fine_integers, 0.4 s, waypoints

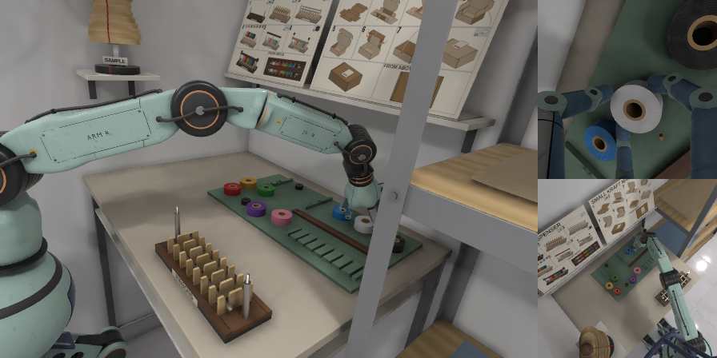R 705 -301 38, 46 1 -89, -89 -2 -46, 48, tips 0 -26 144, 33 13 146, -33 13 146. Base. Camera -11 -727 450, 60 71 -37, 78 -62 8
70526,-30132,3817,-19746,19347,-4744,4836,0,-2594,14361,3317,1264,14563,-3275,1263,14562,0,0,0

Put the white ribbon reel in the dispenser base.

68493,-22705,6801,-22068,16113,-4013,5867,0,-3663,14675,3127,2007,14648,-3113,2060,14669,-2,-6,0
